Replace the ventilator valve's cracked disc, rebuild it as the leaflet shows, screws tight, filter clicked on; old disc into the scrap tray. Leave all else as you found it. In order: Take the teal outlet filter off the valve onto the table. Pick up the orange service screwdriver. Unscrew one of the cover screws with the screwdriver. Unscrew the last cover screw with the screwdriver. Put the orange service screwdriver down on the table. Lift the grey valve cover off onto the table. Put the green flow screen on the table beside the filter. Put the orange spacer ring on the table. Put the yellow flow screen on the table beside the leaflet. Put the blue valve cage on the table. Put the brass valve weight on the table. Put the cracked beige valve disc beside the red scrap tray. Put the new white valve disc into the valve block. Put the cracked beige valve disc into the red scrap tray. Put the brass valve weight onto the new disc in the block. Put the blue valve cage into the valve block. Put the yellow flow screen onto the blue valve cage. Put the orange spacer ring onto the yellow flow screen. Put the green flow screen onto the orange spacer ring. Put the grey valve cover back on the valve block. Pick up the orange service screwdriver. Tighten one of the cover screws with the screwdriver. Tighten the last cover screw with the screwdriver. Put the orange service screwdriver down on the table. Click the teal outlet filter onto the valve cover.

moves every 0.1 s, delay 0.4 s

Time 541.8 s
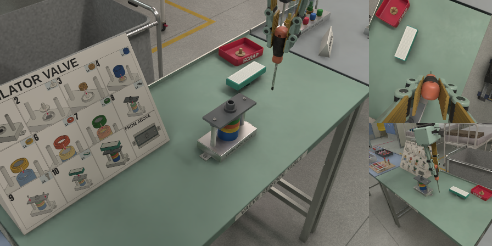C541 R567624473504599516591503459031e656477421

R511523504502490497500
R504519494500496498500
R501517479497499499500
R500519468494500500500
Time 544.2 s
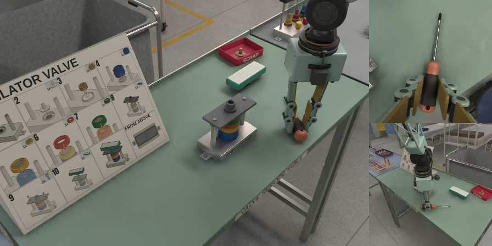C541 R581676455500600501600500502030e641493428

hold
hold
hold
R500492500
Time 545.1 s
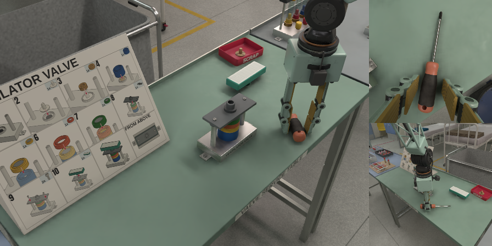C541 R581675455500600500600500502052e643492428

R480496541499516499500
R478498546499518500500
R476500549500520500500
R477500549501520501500
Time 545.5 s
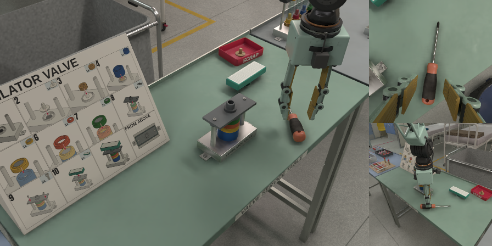C541 R579664460499600501600501495072e647488430

R477499548502519501500
R477499548502519501500
R476499549502519501500
R476500549502519501500
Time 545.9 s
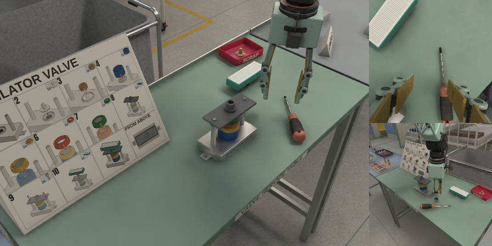C541 R569663478501600498595499469074e643497441

R479500543502517501500
R483500536502514502500
R488500525502510502500
R492500516502507501500
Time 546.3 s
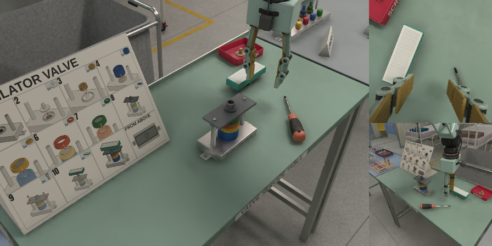C541 R560662498501600499583498445074e639509451

R496500507
hold
hold
hold
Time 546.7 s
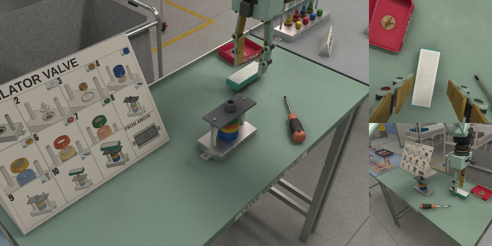C541 R553662511501600499572498430074e637516457

R500505500
R500510500
R500518500
R500521500
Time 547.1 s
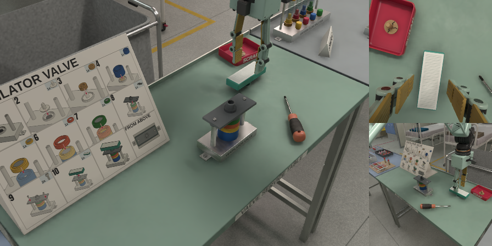C541 R553662512501600500570500429074e637516457

R500518500
R500511500500500501500
R500504500
hold
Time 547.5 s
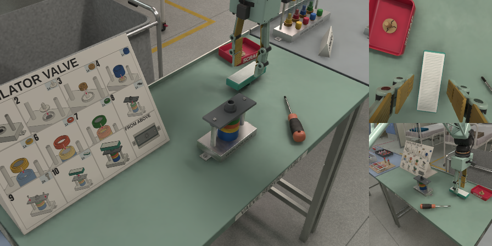C541 R553666512501600500570500429074e635519458

hold
R500499500500500500460
R500499500500500500460
R500500500500500500460
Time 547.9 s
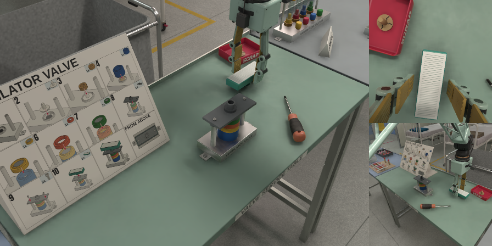C541 R553671512500600500570500429074e635521458

R500500500500500500460
R499500500500500500460
R500500500500500500460
R500500500500500500490
